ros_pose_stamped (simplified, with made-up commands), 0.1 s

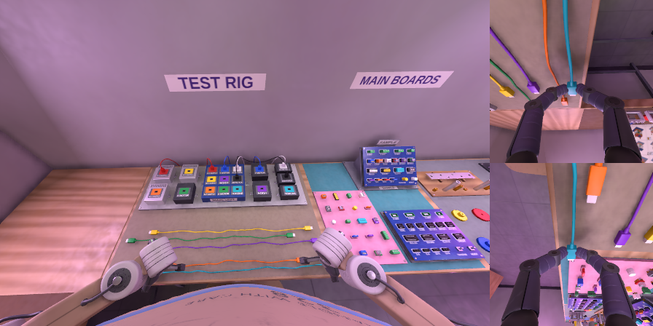R 208 -290 835, 1 -34 -94, 100 4 0, 10, tips 0 -13 145, 0 13 146. L 183 320 834, -2 47 -88, -100 -5 0, 9, tips 0 14 145, 0 -12 146. Base. Head 0 48. Camera 92 0 1490, 67 0 -74, 0 -100 0
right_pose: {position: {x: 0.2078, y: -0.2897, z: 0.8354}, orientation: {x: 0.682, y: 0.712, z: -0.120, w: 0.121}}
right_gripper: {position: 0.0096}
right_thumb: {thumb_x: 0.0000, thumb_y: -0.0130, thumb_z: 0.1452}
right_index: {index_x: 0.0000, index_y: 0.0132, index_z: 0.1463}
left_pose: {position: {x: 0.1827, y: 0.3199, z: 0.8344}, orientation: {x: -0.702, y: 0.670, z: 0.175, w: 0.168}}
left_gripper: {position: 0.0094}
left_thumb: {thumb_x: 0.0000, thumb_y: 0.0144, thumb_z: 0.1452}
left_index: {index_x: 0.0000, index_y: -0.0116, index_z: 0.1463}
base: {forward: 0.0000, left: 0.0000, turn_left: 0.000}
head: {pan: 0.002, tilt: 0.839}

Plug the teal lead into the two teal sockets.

right_pose: {position: {x: 0.2077, y: -0.2897, z: 0.8373}, orientation: {x: 0.682, y: 0.711, z: -0.120, w: 0.122}}
right_gripper: {position: 0.0000}
right_thumb: {thumb_x: 0.0000, thumb_y: 0.0052, thumb_z: 0.1360}
right_index: {index_x: 0.0000, index_y: -0.0154, index_z: 0.1303}
left_pose: {position: {x: 0.1824, y: 0.3199, z: 0.8361}, orientation: {x: -0.702, y: 0.669, z: 0.176, w: 0.168}}
left_gripper: {position: 0.0000}
left_thumb: {thumb_x: 0.0000, thumb_y: -0.0041, thumb_z: 0.1369}
left_index: {index_x: 0.0000, index_y: 0.0171, index_z: 0.1302}
base: {forward: -0.0001, left: -0.0001, turn_left: 0.000}
